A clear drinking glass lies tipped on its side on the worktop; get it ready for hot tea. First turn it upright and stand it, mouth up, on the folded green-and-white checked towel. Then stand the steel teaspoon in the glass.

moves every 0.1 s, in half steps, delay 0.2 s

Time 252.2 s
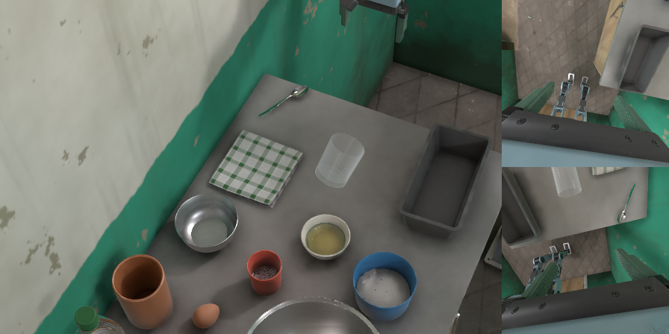C554 R535814558500600500412500547110e552778631 L624809484501600500412500547110e699766469

hold
R497504492
R493512482
R484524462494500503500
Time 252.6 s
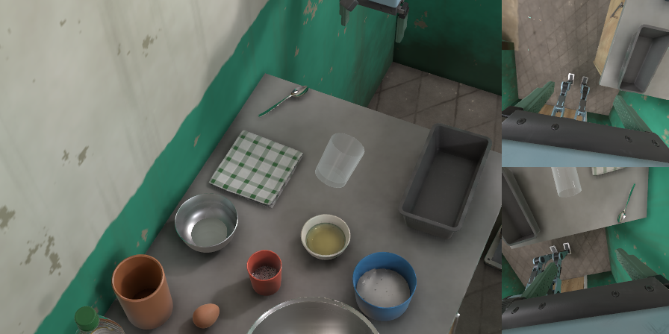C554 R535815558500600499412500547110e552778631 L624809484501600500412501547110e698766469

R476534442487500507500
R470542428482500510500
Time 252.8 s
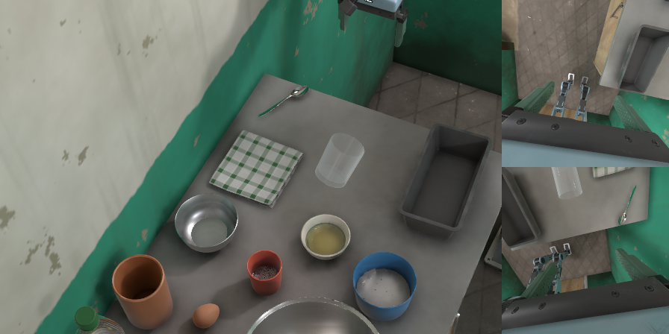C554 R534816555500600499412500547110e551777630 L624808484500600500412500547110e699766469

R466546421477500511500
R466546418476500513500
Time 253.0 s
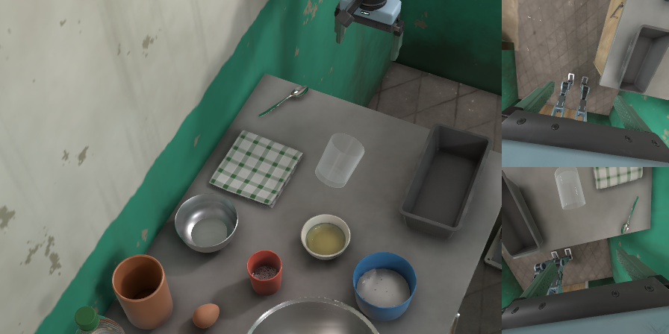C554 R531820548497600494412500547110e550777627 L624809484500600500412500547110e699766469

R467546420476500513500
R468552424475500514500
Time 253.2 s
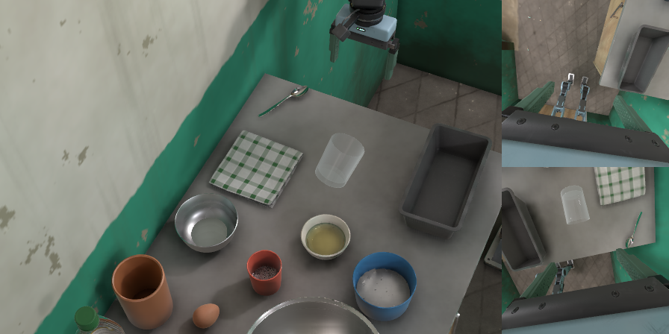C554 R527826539492599486412500547110e549776623 L624809484500600500412500547110e699766469

R470558428473500513500
R474566441476500510500
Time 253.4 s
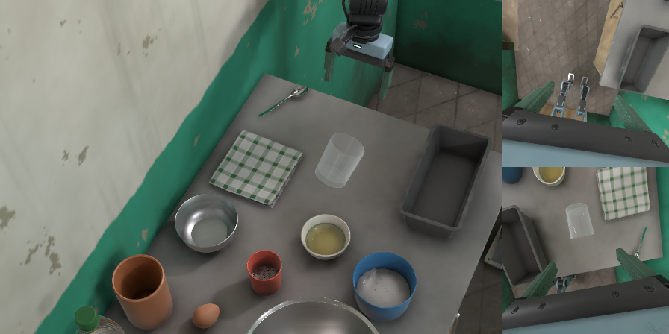C554 R524831530488597478412500547110e547776619 L624808484500600500412500547110e699766469

R479570456482500510500
R487564470486500509500
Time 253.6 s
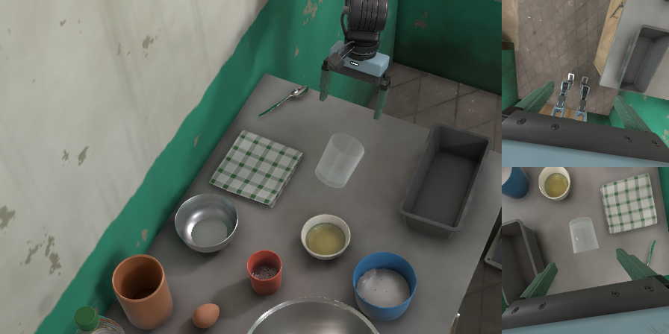C554 R521837523483594469412500547110e546777616 L624809484500600500412500547110e699766469

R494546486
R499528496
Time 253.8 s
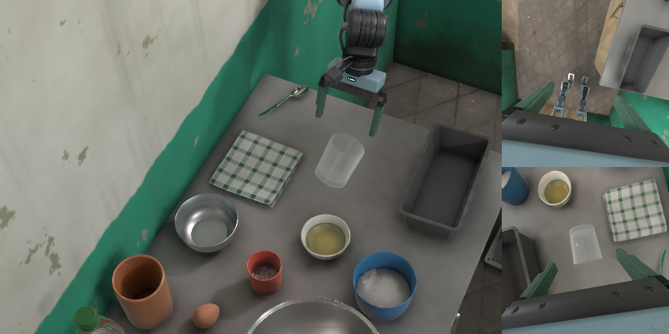C554 R519845519480591464412500547110e544779614 L624809484500600500412500547110e699766469

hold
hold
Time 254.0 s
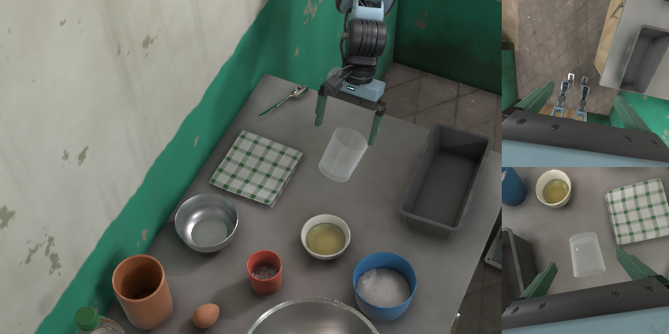C554 R518850518479590462412500547110e544780612 L624809484500600500412500547110e699766469

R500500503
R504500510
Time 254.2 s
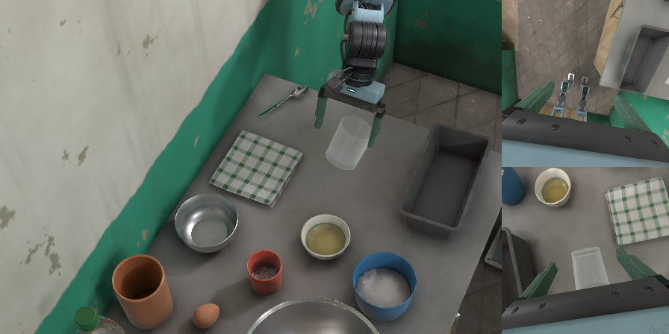C554 R518850517479590462412500547110e544781612 L624808484500600500412500547110e699766469

R511500520
R520498537
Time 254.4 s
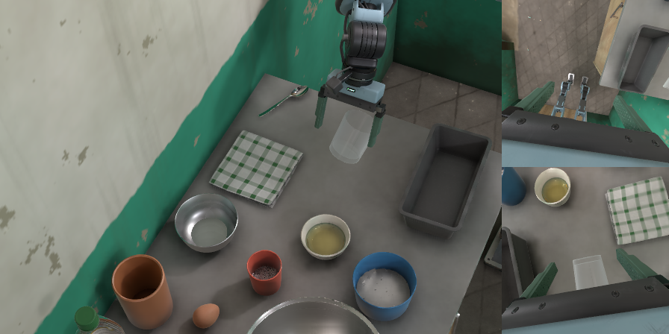C554 R518850518479590462412500547110e544781612 L624809484500600500412500547110e699766469

R526500548500502500500
R524500541e506550548
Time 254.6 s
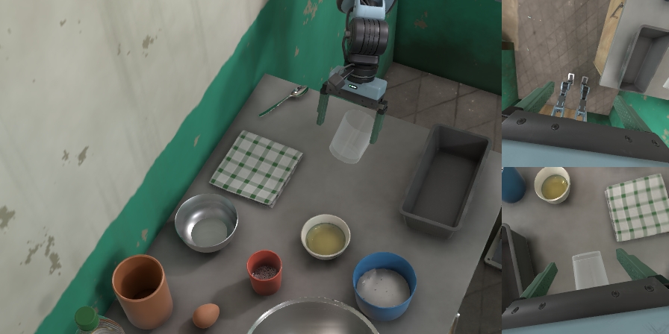C554 R520850521479590462412500547110e544783615 L624809484500600500412500547110e699766469

R517500525e506528528
R509500511e504508516
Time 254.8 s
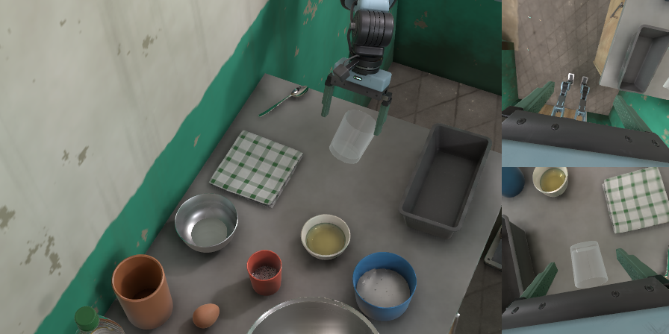C554 R523850526479590461412500548110e544789622 L624808484500600500412500547110e699766469

hold
R501500501
